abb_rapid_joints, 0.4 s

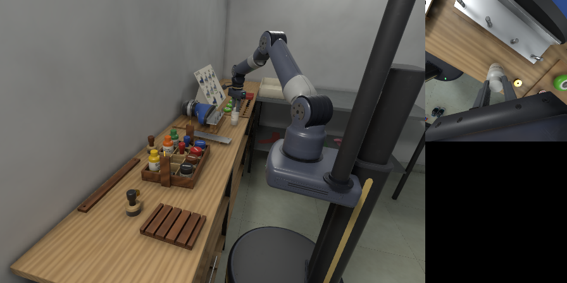R joints 49 62 53 0 66 -105, 451 -450 105, -1 1 -100, 83 -55 -1, 27. Torso joints 544. Base. Camera 121 884 564, 29 -84 -45, -93 -35 5
MoveAbsJ [48.9,61.6,53.4,-0.2,65.5,-105.2], vmax, fine, tool0;
g_MoveTo 26.8;
Set_torso [544.1];
Set_base [0.0,0.0,0.0];

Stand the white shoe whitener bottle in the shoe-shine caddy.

MoveAbsJ [45.8,52.9,57.5,-0.2,70.1,-102.0], vmax, fine, tool0;
g_MoveTo 0.2;
Set_base [-0.1,-0.1,0.0];
